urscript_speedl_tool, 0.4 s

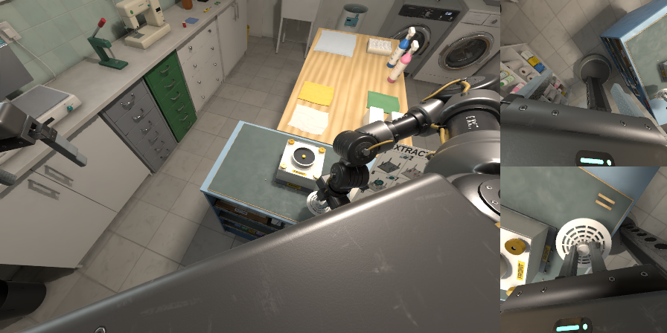R 265 632 239, 0 100 1, 29 1 -96, 22. L -386 286 175, 0 100 0, 94 0 34, 110. Base. Head -20 58. Camera 739, 0 85 53, 100 0 0

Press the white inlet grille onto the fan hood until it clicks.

speedl(in_tool([0.018, -0.152, -0.118, 0.00, 0.00, 0.00]), a=5) # right
rq_move(254) # right
speedl(in_tool([0.000, 0.000, 0.000, 0.00, 0.00, 0.00]), a=5) # left
rq_move(0) # left
set_base([0.000, 0.000, 0.000])
set_head([0.00, 0.00])
